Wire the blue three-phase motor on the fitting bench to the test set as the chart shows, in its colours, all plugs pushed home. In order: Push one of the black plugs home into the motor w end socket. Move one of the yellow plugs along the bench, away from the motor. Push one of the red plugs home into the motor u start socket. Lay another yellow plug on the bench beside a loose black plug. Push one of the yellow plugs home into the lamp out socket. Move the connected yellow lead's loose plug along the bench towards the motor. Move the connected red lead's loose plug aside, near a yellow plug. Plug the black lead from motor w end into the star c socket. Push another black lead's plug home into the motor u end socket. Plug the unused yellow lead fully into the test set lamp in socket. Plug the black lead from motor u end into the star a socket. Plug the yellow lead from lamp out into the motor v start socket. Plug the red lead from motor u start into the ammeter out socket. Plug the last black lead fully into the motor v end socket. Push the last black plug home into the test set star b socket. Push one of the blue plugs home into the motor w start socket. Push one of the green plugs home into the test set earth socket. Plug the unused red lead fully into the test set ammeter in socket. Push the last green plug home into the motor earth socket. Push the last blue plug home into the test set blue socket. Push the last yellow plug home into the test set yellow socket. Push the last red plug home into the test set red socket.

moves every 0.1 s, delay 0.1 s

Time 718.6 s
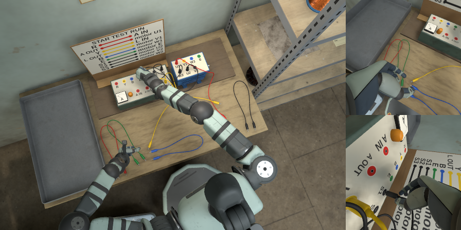C577 R463829385514572568402500520001t512530604i513551605m505536560r492534553e528755310 L455815283567565535573435481018t512482604i513439605m506464562r492466555e425722211

Ri501496500
Ri500496500
Ri500496500
Rt500501500i500499500
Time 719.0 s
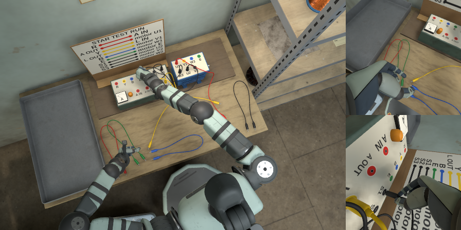C577 R463829385514572568402500520000t513529604i514547605m505537563r492534556e528754310 L455815283567565535573435481018t512482604i513439605m506464562r492466555e425722211

Rt501506498i501496498m500500499r500500499
Rt501507498i501495498m500500497r500500497
hold
Rm500500497
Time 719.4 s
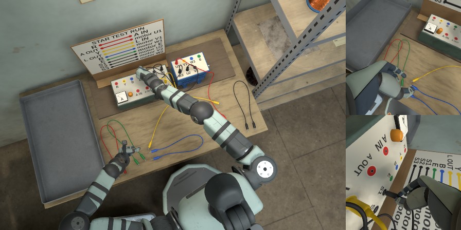C577 R463829384514572568402500520000t513530604i514546605m505537562r492534555e528754310 L455815283567565535573435481018t512482604i513439605m506464562r492466555e425722211

Rm500500497r500500498
Rr500500498
Rm500500497r500500498
hold
Rm500500498r500501498
Rt500504499i500496498
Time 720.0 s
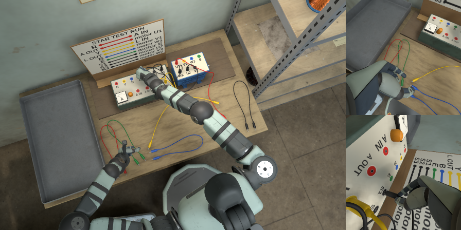C577 R463829384514572568402500520000t513530604i514546605m505537556r492534550e528754310 L455815283567565535573435481018t512482604i513439605m506464562r492466555e425722211

Rt500501500i500501500m500500502r500500502
Rt500496500i499506500m500500504r500499505
Rt500494500i499508500
Ri499507500r500500504
Rm500500502r500500502
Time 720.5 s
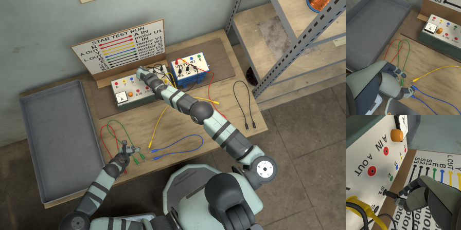C577 R463829384514572568402500520005t513526604i513552605m505537559r492534554e528755310 L455815283567565535573435481018t512482604i513439605m506464562r492466555e425722211

Ri500501500
R502499500m500500502
Rt500503500i500498500m500500502
R503499500i500496500
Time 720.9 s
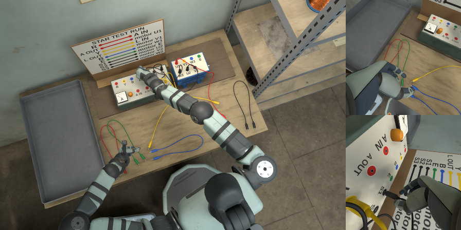C577 R463829385514572568402500520008t513524604i513554605m506537561r492534556e528755310 L455815283567565535573435481018t512482604i513439605m506464562r492466555e425722211

hold
Rt500503500i501496500
Ri501496500
Rt500503500i500496500
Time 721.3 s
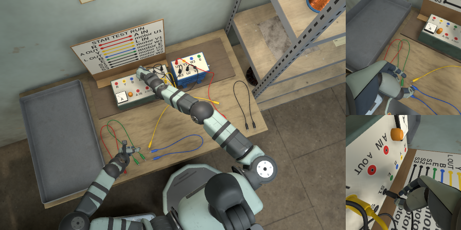C577 R463829385514572568402500520003t513528604i513550605m506537563r492534556e528755310 L455815283567565535573435481018t512482604i513439605m506464562r492466555e425722211

Rt500503500i500496500
Rt500500501i500496500
Ri500499500
Rt501505498i501495498m500500499r500500499
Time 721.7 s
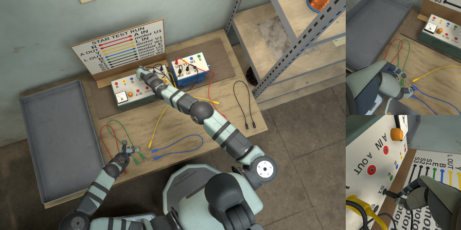C577 R463829385514572568402500520000t512529605i513546606m506537563r492534556e528755310 L455815283567565535573435481018t512482604i513439605m506464562r492466555e425722211

Rt501507498m500500497r500500497
hold
Rt500506498i501494498m500500497
Rm500500497r500500498
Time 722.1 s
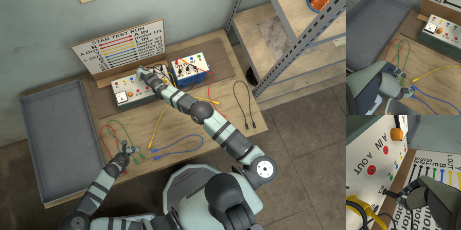C577 R463829385514572568402500520000t513530604i514546605m506537560r492534553e528755310 L455815283567565535573435481018t512482604i513439605m506464562r492466555e425722211

Rr500500498
Rm500500497r500500498
hold
Rm500500498r500501498
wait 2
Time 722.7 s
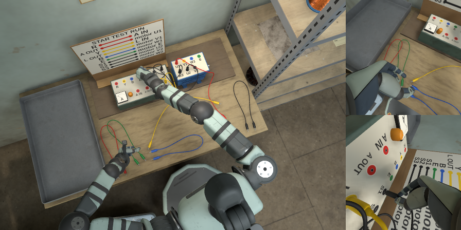C577 R463829385514572568402500520000t513530604i514545605m506537556r492534550e528755310 L455815283567565535573435481018t512482604i513439605m506464562r492466555e425722211

R502500497
R502502497
R502505498t501507498i501493498r500501499
R503508499t501508498i501492497m500500499
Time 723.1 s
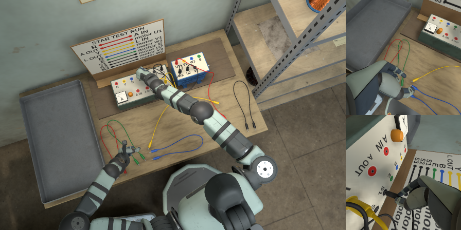C577 R463829384514571569402500520000t512530604i514546605m506537555r492535549e528754310 L455815283567565535573435481018t512482604i513439605m506464562r492466555e425722211

R504510499t502510497i502490496m500501498r500501499
R505511499t502511497i502489496r500501499
R505511499t502512496i502488495
R506511498t503513495i503486494m500500499
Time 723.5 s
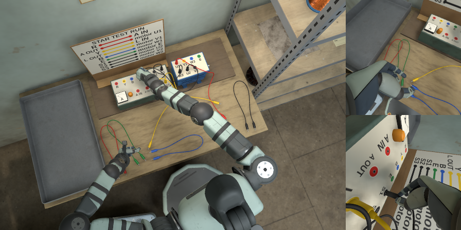C577 R463830384513571569402499520000t511531604i514546605m506538554r492536548e528756310 L455815282567565535573435481018t512482604i513439605m506464562r492466555e425722211

hold
R506511498
Rt501511496i498488495
Rt501513496i497487495
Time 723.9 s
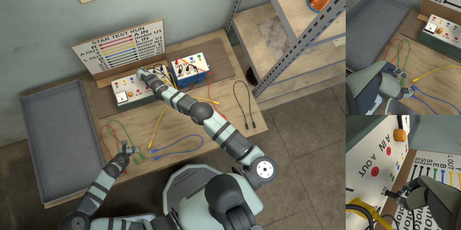C577 R463830384513571569402498520000t513530604i519545605m506538553r492537548e528756310 L455815283567565535573435481018t512482604i513439605m506464562r492466555e425722211

hold
hold
Rt503514495i503486494
Rt502509497i502490496
R505508499
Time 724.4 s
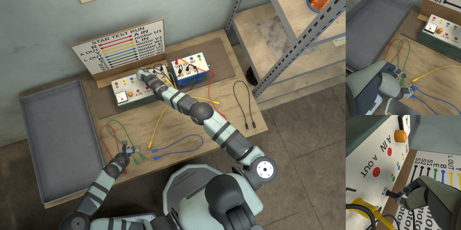C577 R464831384513571569402499520000t512531604i516546606m506538553r492537548e528756310 L455815283567565535573435481018t512482604i513439605m506464562r492466555e425722211

Rt502510497i500488496m500500501r500499501
R504505499t502512496i501487495
R502500500t503513496i502485494r500499500
R501499500
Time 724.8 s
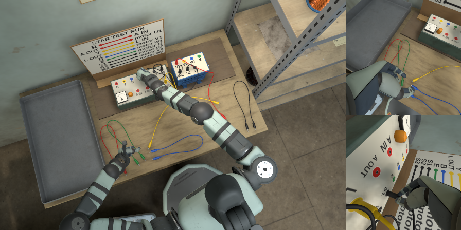C577 R464831384513571569402499520000t511531604i514546606m506538554r492536548e528756310 L455815283567565535573435481018t512482604i513439605m506464562r492466555e425722211

Rt503514495i503485494r500501499
hold
R503500499
hold
hold
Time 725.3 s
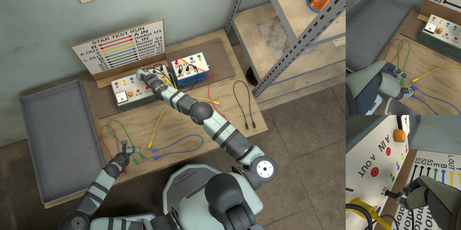C577 R463830384514572569402500520000t513531605i516544606m506538554r492537547e528756309 L455815283567565535573435481018t512482604i513439605m506464562r492466555e425722211

Rt501513495i500487494r500499500
Rt501505498i500496498m500499503r500498503
Rt500496500i498507500m500500505r500498506
Rt501493500i499511500m500499507r500499505
Rt500493500i498511500m500499506r500499505
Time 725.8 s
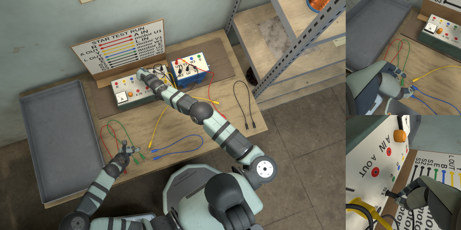C577 R464830384514572568402500520000t512530604i514546605m506537556r492535550e528756310 L455815283567565535573435481018t512482604i513439605m506464562r492466555e425722211

Rt500495500
Rt500498500i500502500
hold
hold
hold
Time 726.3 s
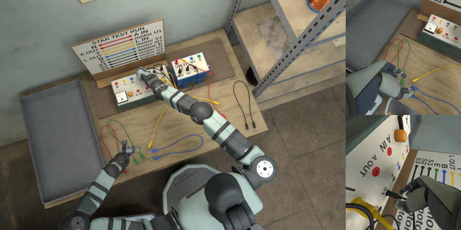C577 R464831384514572568402500520010t512523604i513556605m506536562r492534555e528756310 L455815283567565535573435481018t512482604i513439605m506464562r492466555e425722211

R501497498e501503501
R501495498e502501502
R502495498
R502495498
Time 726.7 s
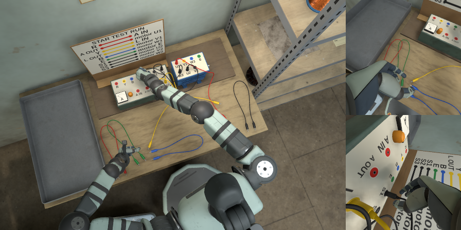C577 R463830384514572568402500520010t512523604i513556605m506536562r492534555e528755310 L455815283567565535573435481018t512482604i513439605m506464562r492466555e425722211

hold
hold
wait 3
R502498499
R502497499i500501500
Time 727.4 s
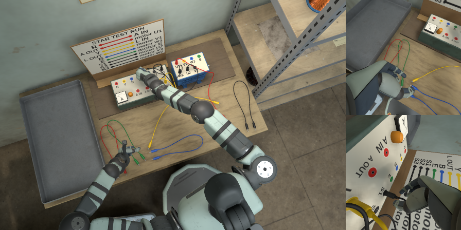C577 R463829384514572568402500520010t512523604i513556605m506536562r492534555e529754310 L455815283567565535573435481018t512482604i513439605m506464562r492466555e425722211

hold
R502499498t500498500i500502500
R501498495t500496500i500504500
R500497491t500496500
